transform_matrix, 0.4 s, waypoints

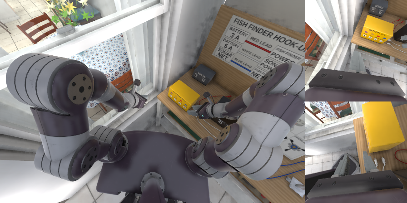R 333 -197 165, 33 50 -80, 76 -64 -9, 42. L 344 92 237, 59 -35 -73, -51 -86 -1, 0. Base. Camera 5 7 807, 49 6 -87, 12 -99 0
right matrix: 0.560 0.761 0.328 0.333 0.577 -0.642 0.504 -0.197 0.594 -0.093 -0.799 0.165; gripper: 0.042
left matrix: 0.625 -0.512 0.589 0.344 -0.377 -0.859 -0.346 0.092 0.683 -0.006 -0.730 0.237; gripper: 0.000
base: 0.000 0.000 0.000

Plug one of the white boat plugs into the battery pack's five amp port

right matrix: 0.619 0.643 0.451 0.375 0.526 -0.766 0.370 -0.272 0.583 0.008 -0.812 0.051
left matrix: 0.625 -0.512 0.589 0.345 -0.378 -0.859 -0.346 0.091 0.683 -0.006 -0.731 0.237
base: 0.000 0.000 -0.001
